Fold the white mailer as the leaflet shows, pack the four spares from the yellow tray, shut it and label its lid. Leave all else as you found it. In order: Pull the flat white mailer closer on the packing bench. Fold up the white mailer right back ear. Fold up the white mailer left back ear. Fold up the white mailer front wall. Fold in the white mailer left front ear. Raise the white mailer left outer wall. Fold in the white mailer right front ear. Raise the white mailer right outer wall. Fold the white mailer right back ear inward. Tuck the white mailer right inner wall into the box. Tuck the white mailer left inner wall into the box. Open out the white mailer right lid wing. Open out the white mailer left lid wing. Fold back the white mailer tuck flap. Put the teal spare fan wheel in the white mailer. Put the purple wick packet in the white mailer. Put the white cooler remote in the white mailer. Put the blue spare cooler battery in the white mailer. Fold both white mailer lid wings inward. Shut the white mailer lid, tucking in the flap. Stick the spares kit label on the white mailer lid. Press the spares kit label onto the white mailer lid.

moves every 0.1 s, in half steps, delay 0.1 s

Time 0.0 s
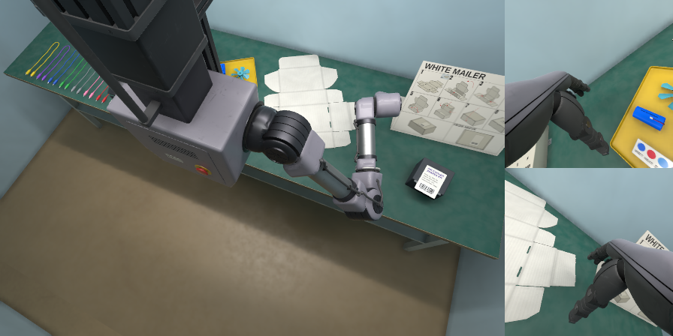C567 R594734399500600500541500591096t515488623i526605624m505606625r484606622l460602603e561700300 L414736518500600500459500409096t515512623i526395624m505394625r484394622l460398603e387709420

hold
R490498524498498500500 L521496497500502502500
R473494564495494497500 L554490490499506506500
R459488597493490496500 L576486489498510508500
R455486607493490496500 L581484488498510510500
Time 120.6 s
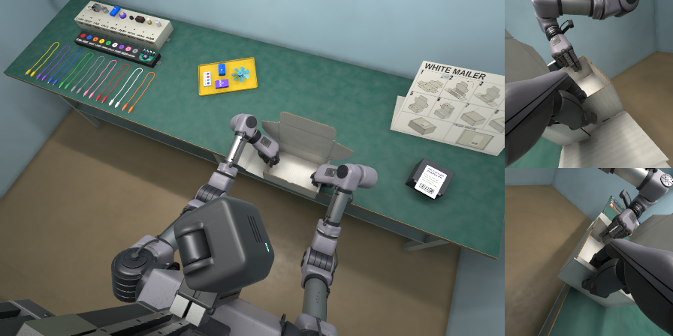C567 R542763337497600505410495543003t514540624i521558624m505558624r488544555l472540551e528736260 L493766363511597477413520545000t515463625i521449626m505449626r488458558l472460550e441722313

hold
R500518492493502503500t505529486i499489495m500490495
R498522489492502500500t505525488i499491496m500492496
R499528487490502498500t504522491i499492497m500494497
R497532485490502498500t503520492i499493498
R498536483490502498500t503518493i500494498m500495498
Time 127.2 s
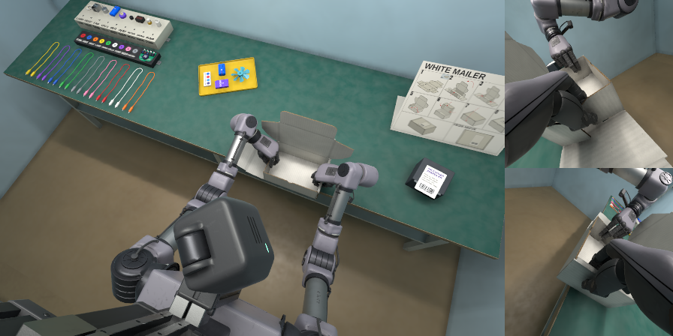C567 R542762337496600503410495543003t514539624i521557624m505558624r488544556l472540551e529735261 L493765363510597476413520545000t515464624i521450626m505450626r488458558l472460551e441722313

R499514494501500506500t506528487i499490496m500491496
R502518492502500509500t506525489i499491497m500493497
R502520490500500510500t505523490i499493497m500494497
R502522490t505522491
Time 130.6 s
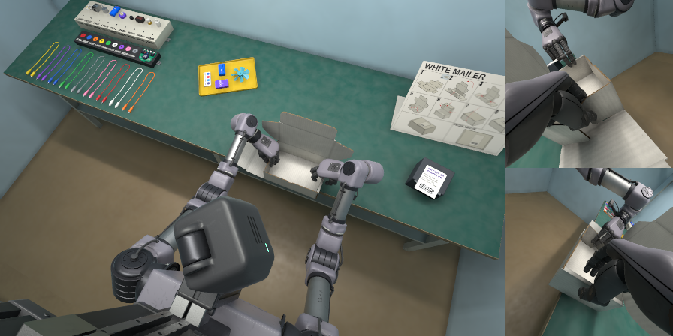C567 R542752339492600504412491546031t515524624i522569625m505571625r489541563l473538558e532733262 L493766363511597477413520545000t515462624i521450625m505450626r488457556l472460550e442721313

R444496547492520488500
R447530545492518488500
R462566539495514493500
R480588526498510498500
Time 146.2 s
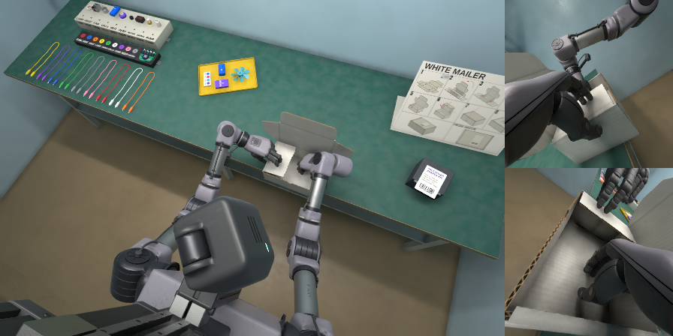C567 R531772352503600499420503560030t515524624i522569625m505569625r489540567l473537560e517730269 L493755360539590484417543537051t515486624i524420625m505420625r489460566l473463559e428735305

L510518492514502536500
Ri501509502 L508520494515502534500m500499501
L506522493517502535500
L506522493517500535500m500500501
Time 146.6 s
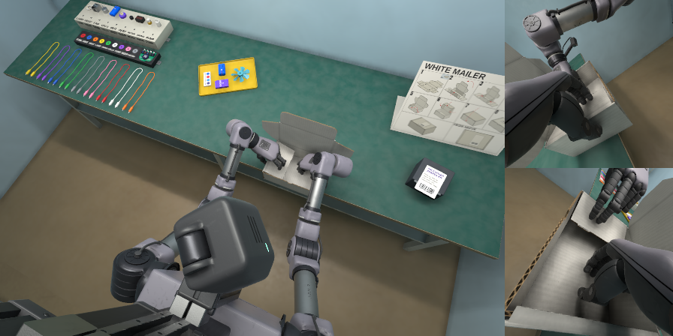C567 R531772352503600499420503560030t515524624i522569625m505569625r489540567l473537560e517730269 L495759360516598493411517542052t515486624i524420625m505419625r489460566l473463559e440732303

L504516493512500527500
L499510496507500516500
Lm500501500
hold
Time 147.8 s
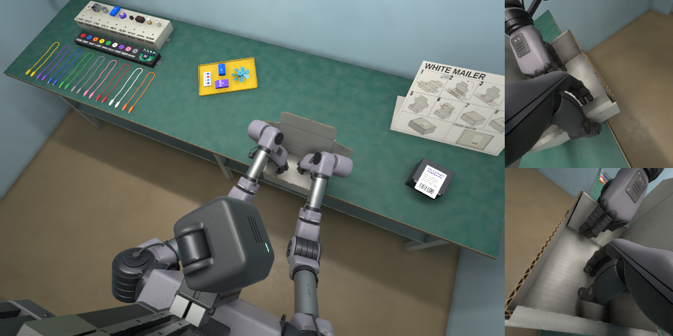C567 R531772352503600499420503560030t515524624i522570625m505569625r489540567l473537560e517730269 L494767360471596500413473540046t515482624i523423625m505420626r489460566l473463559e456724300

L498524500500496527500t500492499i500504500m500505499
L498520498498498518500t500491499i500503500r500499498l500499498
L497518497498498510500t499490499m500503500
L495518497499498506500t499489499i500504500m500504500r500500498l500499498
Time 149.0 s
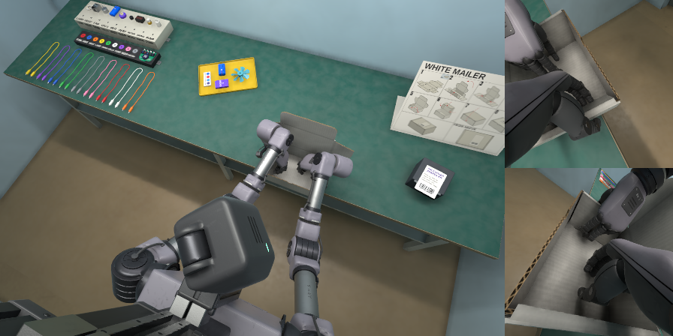C567 R531772352503600499420503560031t515524624i523571625m505569625r489540567l473537560e517730269 L492769361456590500417460538034t519476622i523427625m505425624r488458561l473461555e460719302

Ri501508502
Lt498485497i499508498m500507498r500501499l500500499
hold
Ri501508503 Lt499485497i499508499m500507498r500501499
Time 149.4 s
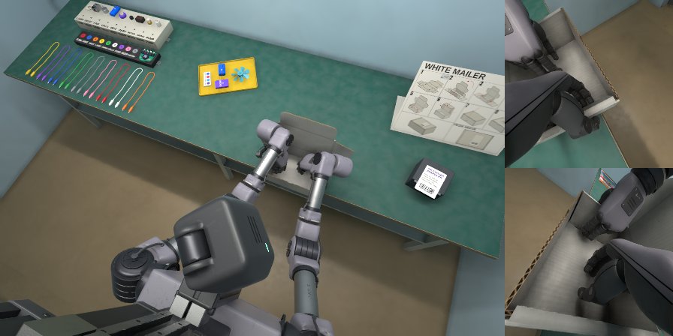C567 R531772352503600499420503560031t515524624i523570625m505569625r489540567l473537560e517730269 L492769361455589500417459538028t518471621i523430624m505427624r488457560l473461554e460719302

Lt499485497m500507498l500499499
Lt499484496m500507498r500501499
Lt499484496i500507498r500501498
Ri501509502 Lt499484495m500506498
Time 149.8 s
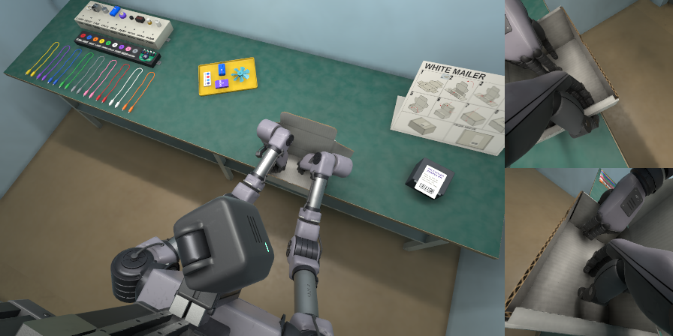C567 R531772353503600499420503560030t515524624i522569626m505569625r489540567l473537560e517730269 L491769361455589500418458538022t519469621i522433624m505430623r488457559l472461553e460718302

Lt499483495i500507498l500500499
Lt499483494m500505498
Lt499482494i500506498r500500499
Ri501510501 Lt500481494m500505499
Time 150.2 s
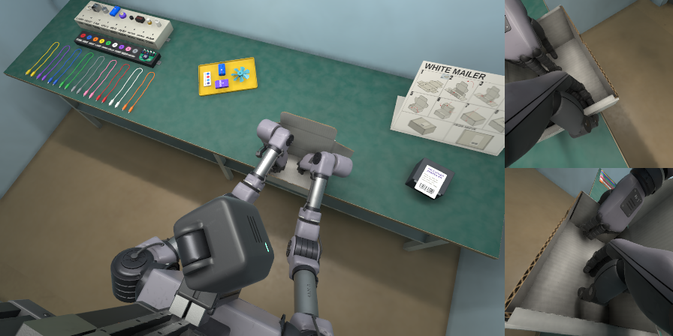C567 R531772353502600499420503560030t515524624i522568626m505569625r489540567l473537560e517730269 L491770361454589500418458538018t519467621i522436624m505433622r488457558l472460552e460718302

Lt500481494i500506498m500505499r500500498
Lt500480493i500506498
Lt500480492i500506498m500505498l500499499
Ri501511502
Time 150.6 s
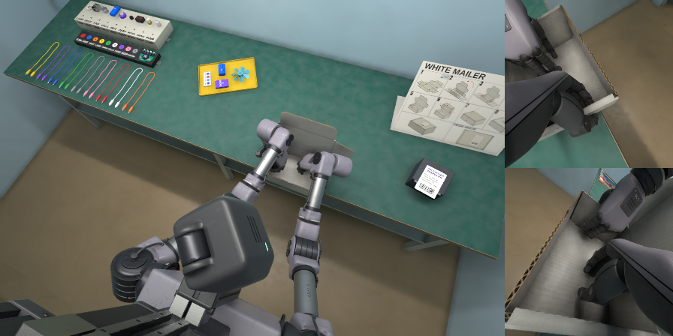C567 R531772353503600499420503560030t515524624i522569625m505569625r489540567l473537560e517730269 L491770361454589500418457538014t519466620i522438623m505435622r488456557l472460552e460718302

hold
Lt500481493
hold
Lt500487496i500502500m500501500
L504512493t500496499i500501500r500501500
L506510491498498502500t500501500i500499500m500499500r500500501
L508508492r500499500
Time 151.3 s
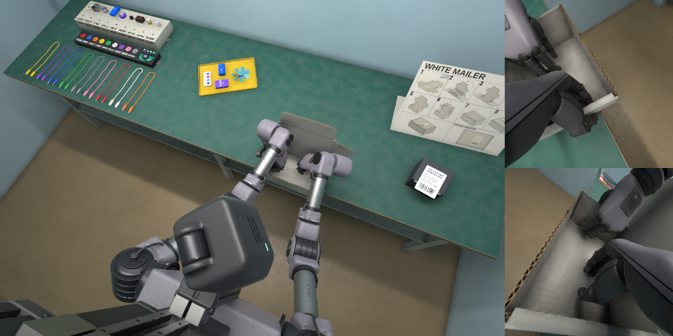C567 R531772353503600499420503560030t515524624i522569625m505569625r489540567l473537560e517730269 L491770362454589500418457538012t518465620i522440622m505438621r488456557l472460551e460718303

Ri501512502 L509506490i500498500m500498500r500499500
L506506491500500502500t500498499m500498500
hold
Lm500501500
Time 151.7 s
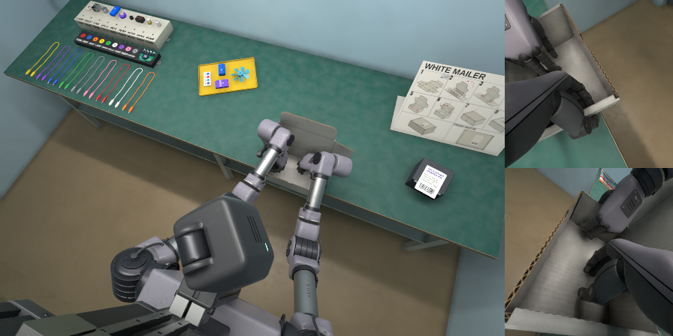C567 R531772353503600499420503560030t515524624i522569625m505569625r489540567l473537560e517730269 L491770361453588500418456538018t519470621i522438622m505436621r488456557l472460551e461718303

Lm500501500
Lt496506504i500494503m500495504r501504509l501503509
L504506493498500500500t496507504i500497503m500498504
Ri501512502 L504506493498500498500
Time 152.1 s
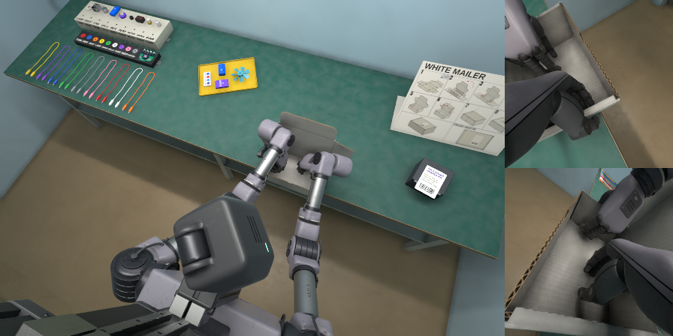C567 R531772352503600499420503560030t515524624i522569625m505569625r489540567l473537560e517730269 L491770361453588500418456538026t517475623i522434624m505433624r488458561l473462555e461718303

L501506494i500504500m500503501l500500502
L501506494498500500500i500505500m500505500
L501506494498500500500t500497500i500505500m500505500
Lt500498500i500505500m500505500
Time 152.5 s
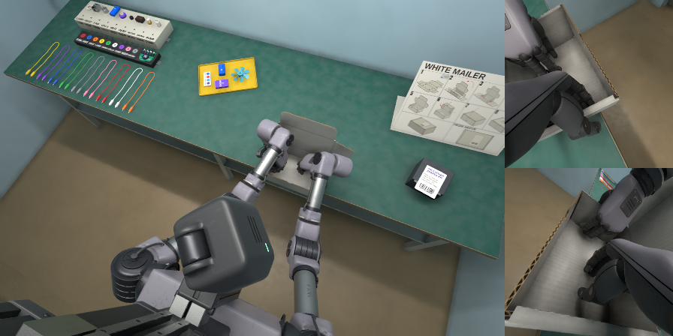C567 R531772352503600499420503560030t515524624i523570625m505569625r489540567l473537560e517730269 L491770361454589499418457538028t515481624i522438625m505437625r489460566l473463560e460718303

L501506496498500500500i500505500m500505500
Li500505500m500501500
L499504496498500498500i500501500m500501500
Lt500482496i499507497m500507496r500500499l500500498
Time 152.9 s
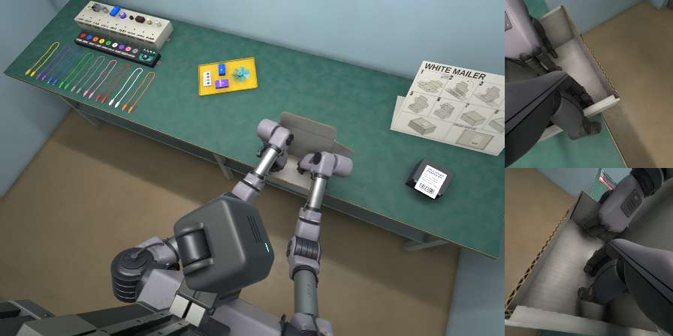C567 R531772352503600499420503560031t515524624i523570625m505569625r489540567l473537560e517730269 L491770361454589498417458538025t516481624i521442626m505439626r489460566l473463560e460718303

Lt502468491i499513494m500514493r500500497
Lt503462486i499518491m500518490l500500497
L499506496t502474491i499517492m500517491r500500497
Lt501479493i499517492m500518490r500500497l500500498
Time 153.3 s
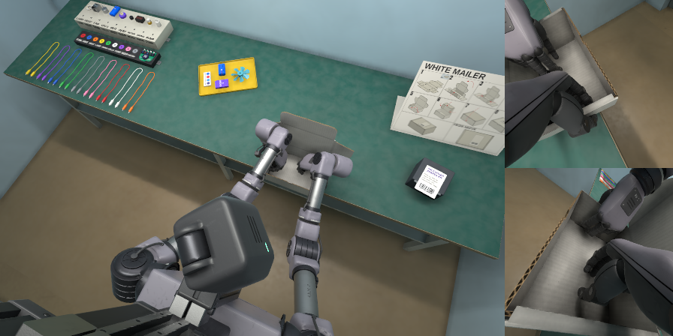C567 R531772352503600499420503560030t515524624i523570625m505569625r489540567l473537560e517730269 L491770361456590498417460538008t516466621i521445624m505442624r489460563l473463557e460718303

Lm500518490l500500498
Lr500500497l500500498
Lt501484495i499512495m500513494r500500498
Ri501511502 Lt500495499i500503499m500504499r500500501l500500501
Lt500501500i500499500m500499500
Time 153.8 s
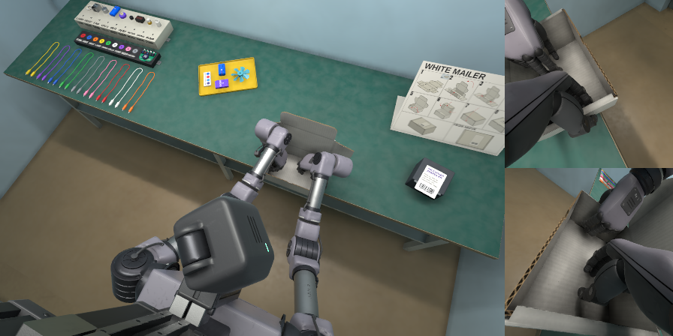C567 R531772352503600499420503560031t515524624i523570625m505569625r489540567l473537560e517730269 L491770361457590498416461538008t516467621i521445624m505443624r488459560l473463555e459719303

L499506496
Li500500499m500499500
L499504496501500504500t500500499i500500499m500499500
Ri501510502 L499502496t500502500i500497500m500496500
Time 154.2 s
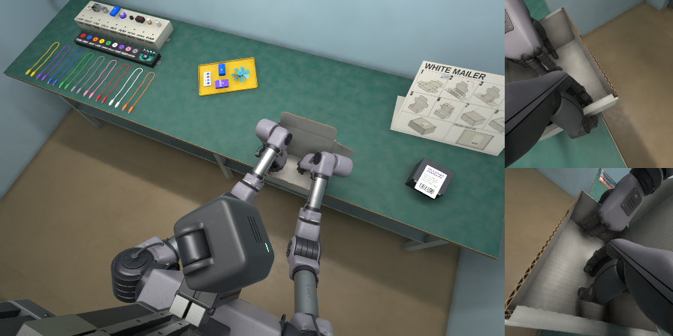C567 R531772352503600499420503560031t515524624i523570625m505569625r489540567l473537560e517730269 L491770361456590498417460538013t516470622i521443624m505441625r489459561l473462556e460719303

L499492496500502498500t499507502i501490501m500490500r500501502l500500501
L497482497500502490500t499509503i501486501m500488500r500501503l500500502
L495470497500504482500t499509503i501490501m500493501r500500503l500500503
L492464498500504475500t500503501i500496500r500500502
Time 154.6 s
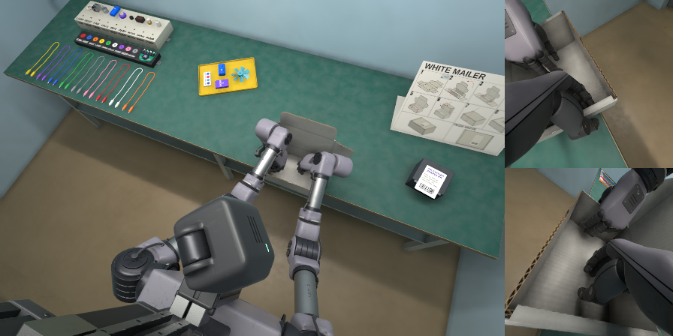C567 R531772352503600499420503560031t515524624i523570625m505569625r489540567l473537560e517730269 L491768361458591499416461539028t515476623i522434625m505432625r489460563l473463557e459719302

Ri501509502 L492462498498504471500t500499500m500501500r500500502
L492466498498502471500t500496500i500501500
L494478501500502482500
hold
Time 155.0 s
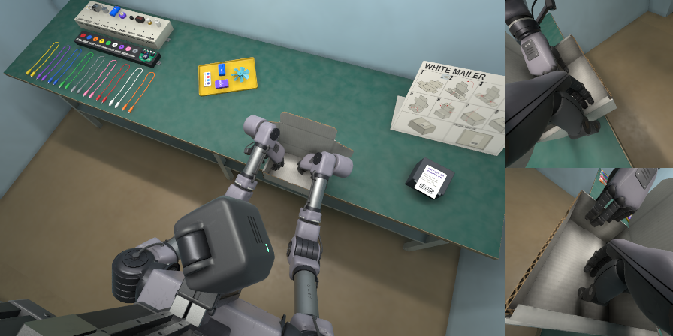C567 R531772352503600499420503560031t515524624i523570625m505569625r489540567l473537560e517730269 L491760361476597500412478541033t515478624i523430625m505430625r489460566l473462559e455724301

hold
L498502498498500500500
Ri501509502
hold
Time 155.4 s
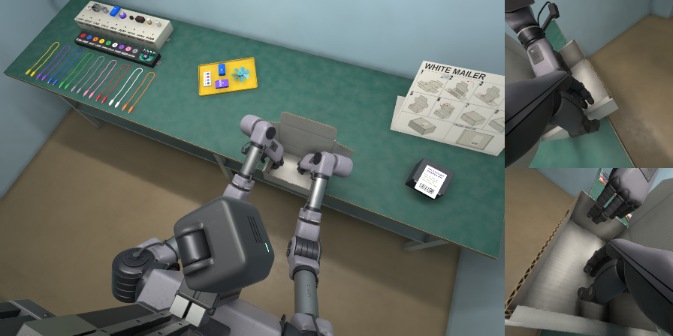C567 R531772352503600499420503560031t515524624i523570625m505569625r489540567l473537560e517730269 L491759361479598500411481542031t515476624i523430625m505430625r489460566l473462559e454725302

L498502498500500498500t500499500i500501500m500502500
L497502497499500487500t500496500i500504500m500504500
L492504498497500479500m500504500
L490504500496500474500t500495500i500504500m500505500
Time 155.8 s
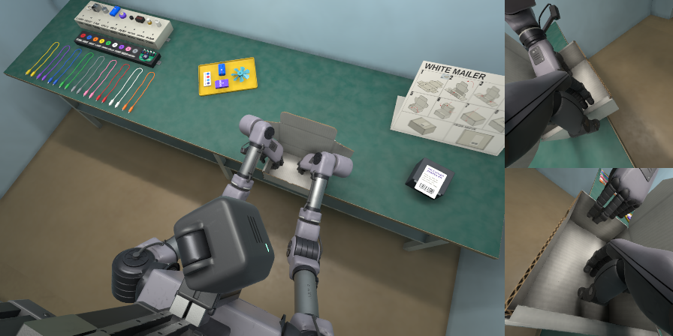C567 R531772352503600499420503560031t515524624i523570626m505569625r489540567l473537560e517730269 L491759361483598500411484542028t515475624i522432625m505432625r489460566l473462559e452726302

L492504498496500474500t500496500i500504500m500505500
Ri501509502 L494504499496500472500t500496500i500504500m500505500
L492506498496500474500t500496500i500504500m500505500
L494508499498500483500t500496500i500505500m500505500
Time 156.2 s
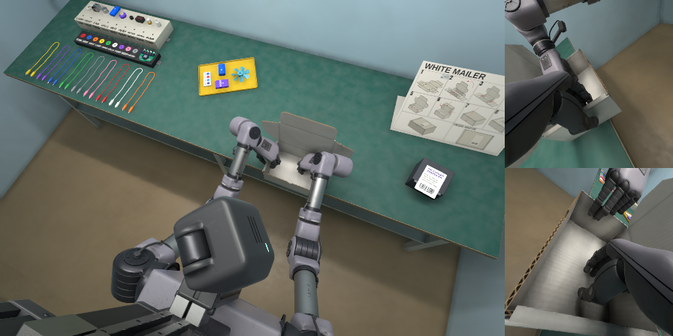C567 R531772352503600499420503560030t515524624i522570626m505569625r489540567l473537560e517730269 L490760361501600497409502542017t515470624i522437625m505438625r489460566l473462559e444730302

L497508497497500493500t500496500i500505500m500505500
L498508498498500498500t500496500i500505500m500499500
L496508499t500496500i500505500m500499500
Lt500499500i500501500m500502500
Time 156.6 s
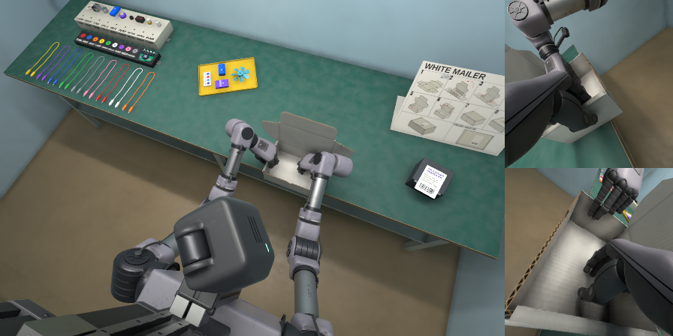C567 R531772352503600499420503560030t515524624i522570626m505569625r489540567l473537560e517730269 L490761361509599496410510542008t515465624i521442625m505442625r489460566l473462559e441732302

L498504498t501486495i499508497m500509497r500500498l500500499
Ri501509501 Lt503473488i499515493m500515493r500500497l500500497
Lt505466482i498519491m500518490
Lr500500497
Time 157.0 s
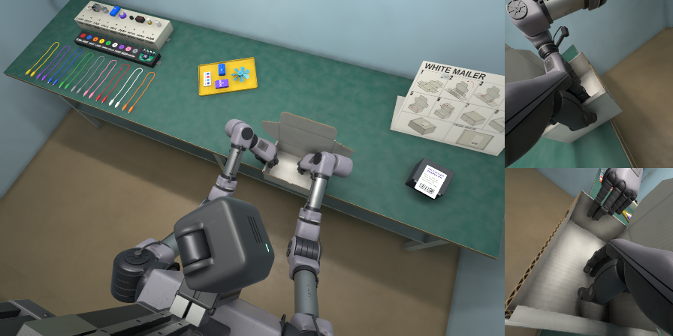C567 R531772352502600499420503560030t515524624i522569626m505569625r489540567l473537560e517730269 L490762361509599496410510542004t515462624i521443625m505443625r489460565l473462558e440732302

Lt505467482i498519491m500518490r500500497l500500498
Ll500500498
Lr500500497l500500498
L498502498t505471486i499517493m500516492l500499498
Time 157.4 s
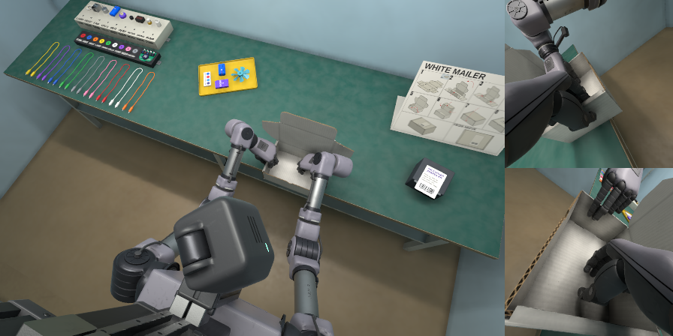C567 R531772352503600499420503560031t515524624i523570625m505569625r489540567l473537560e517730269 L490762361509599496410510542003t515462623i521443625m505443625r489460560l473462554e440732302

L497510495t503477490i499513495m500513494r500499497l500499498
L495516493t503482493i499511496m500511495r500499497l500499498
L492524490498500500500t502486495i499509497m500509496l500499498
L492530490t502489496i499508497m500508497r500499498
Ri501508502 L491534488t501490497i499506498m500507498l500499499
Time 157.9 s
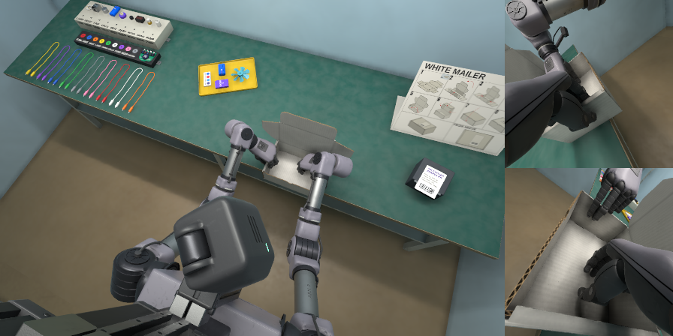C567 R531772352503600499420503560030t515524624i523570625m505569625r489540567l473537560e517730269 L490762361510599496410511542004t515462623i521443625m505443625r488459557l473461552e440733302

L489536487t501491498m500506498r500498499l500499499
L489536487t501492498i500505498
L487540485t501492498
L485544484t501493498i500505499m500505498
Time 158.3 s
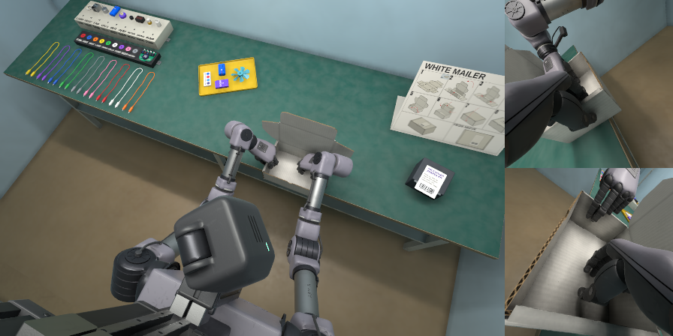C567 R531772353502600499420503560030t515524624i522569625m505569625r489540567l473537560e517730269 L490763361511599497410511542005t514463624i521443625m505443625r488456555l472460551e439734301

L483546484
Lt501493498i500504499r500501501l500500501
hold
Lt501493498r500501502
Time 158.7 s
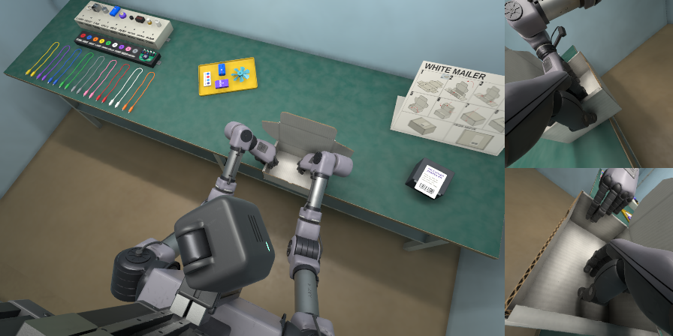C567 R531772353502600499420503560030t515524624i522569625m505569625r489540567l473537560e517730269 L490764361512599499410511543005t515463624i521443626m505443625r488457555l472460551e439734301

hold
R500524490 L485540484
R494516492500502500500 L491526488t501494498
R489498495502500502500 L495510493
R489462493502500502500 L497506495
R494424490502500502500 L498506498
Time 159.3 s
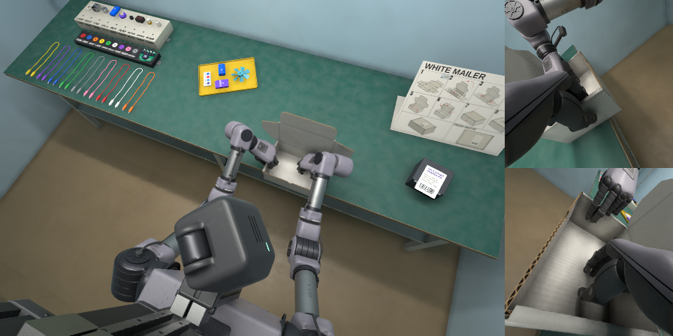C567 R531772352501600499420501560032t515524624i523572626m505569625r489540567l473537560e517730269 L490763361511599497410511542005t515464624i521443625m505443625r488457555l472460551e440734301

R508404483502498500500i500495499
R518406473500494500500i499493498 L500506498
R533430463501488504500i499493498
R548462453504482509500t500501500
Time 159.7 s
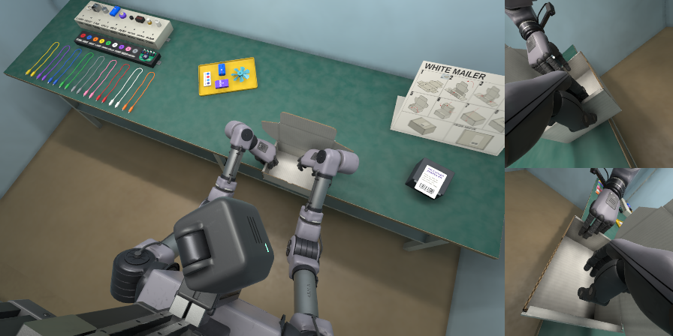C567 R531754349500600501419500558032t515524624i523573626m505569625r489540567l473537560e518729270 L490763361510599496410511542006t515464624i521443625m505444625r488457556l472460551e440733302

R557496447506478512500
R550526452504478509500
R531550464501484504500
R511556480498490500500
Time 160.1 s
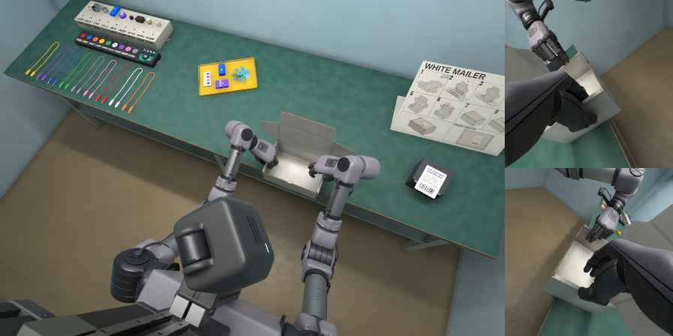C567 R541751340494600504412493546030t515524624i522569625m505569625r489540567l473537560e530732264 L490763361510599496410511542006t515464624i521444625m505444625r488457556l472460551e440733302

R500536492
R500512498
hold
R500502500
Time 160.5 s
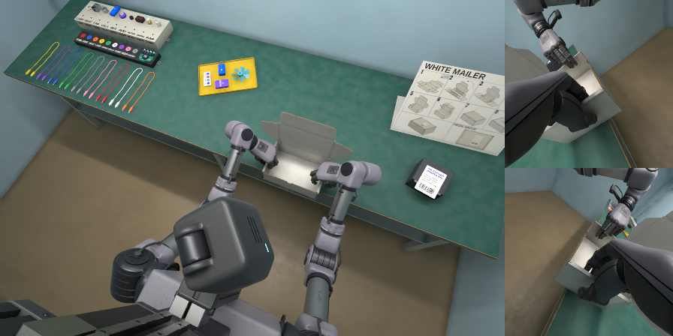C567 R543759337494600503410493542030t515525624i522569625m505569625r489540567l473537560e531734262 L490763361510599496410511542006t515464624i521444625m505444625r488457556l472460551e440733302

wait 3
R498502500
hold
Li500503499m500503499
hold
R500502500t500499500i500501500
R500506500t500503500i500497500m500497500
